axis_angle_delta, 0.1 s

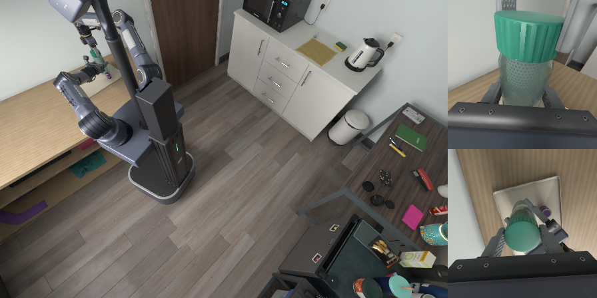R 631 -291 177, -1 0 -100, -95 30 1, 59. L 636 -303 82, 36 -89 -29, -92 -38 2, 61. Base. Camera -665 452 1186, 15 -46 -88, -88 -47 10

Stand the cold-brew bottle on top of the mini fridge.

right position: 0.3 -0.1 0.0; rotation: -0.09 -0.23 -0.97 3.3; gripper: 5.0
left position: 0.4 -0.2 0.0; rotation: -0.01 -0.31 0.95 3.1; gripper: 4.9
base: 0.0 0.0 0.0
